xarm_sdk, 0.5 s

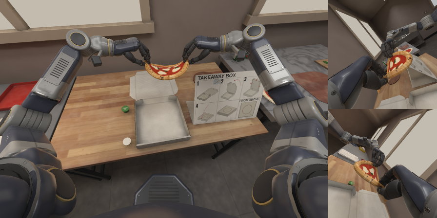R 585 -102 358, 11 58 -81, 14 80 59, 5, tips 15 36 124, 21 55 126, 4 56 126, -13 56 121, -28 49 109. L 573 79 359, 19 -56 -80, -27 76 -59, 3, tips 15 -36 125, 22 -54 127, 4 -54 126, -12 -48 121, -28 -48 109. Base. Head 0 54. Camera 106 2 649, 59 0 -81, 0 -100 0
right.set_servo_cartesian([585.3, -102.1, 358.3, 144.1, 0.3, 170.1])
right.set_gripper_position(43)
right.move_thumb(14.8, 35.5, 124.3)
right.move_index(20.8, 54.7, 126.3)
right.move_middle(4.1, 56.1, 126.5)
right.move_ring(-12.6, 56.0, 121.3)
right.move_little(-28.1, 49.3, 109.2)
left.set_servo_cartesian([573.1, 79.4, 358.9, -143.5, -0.4, -161.0])
left.set_gripper_position(28)
left.move_thumb(15.1, -35.7, 124.9)
left.move_index(21.6, -54.0, 126.5)
left.move_middle(3.9, -53.8, 126.5)
left.move_ring(-12.1, -47.6, 121.3)
left.move_little(-27.6, -48.5, 109.4)
base.move(0.0, 0.0, 0.0)
head.move(0.1, 53.9)

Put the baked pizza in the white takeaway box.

right.set_servo_cartesian([586.0, -102.4, 358.3, 144.0, 0.3, 170.1])
right.set_gripper_position(0)
right.move_thumb(16.0, 44.8, 121.6)
right.move_index(20.7, 48.1, 124.2)
right.move_middle(3.7, 51.6, 124.3)
right.move_ring(-12.4, 56.0, 121.6)
right.move_little(-28.0, 49.7, 109.2)
left.set_servo_cartesian([573.9, 79.5, 358.8, -143.5, -0.4, -161.0])
left.set_gripper_position(0)
left.move_thumb(16.2, -47.6, 121.5)
left.move_index(20.7, -45.9, 123.7)
left.move_middle(4.2, -49.9, 124.3)
left.move_ring(-12.5, -47.8, 121.5)
left.move_little(-27.5, -48.4, 109.4)
base.move(-34.6, 33.8, 0.4)
